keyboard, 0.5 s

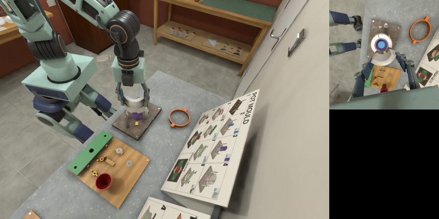R -94 464 396, -1 100 0, 100 1 -3, 78. Base. Camera 1482, 5 79 61, 100 -6 0

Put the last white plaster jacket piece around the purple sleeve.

> a1 f5 s2 q1 x6
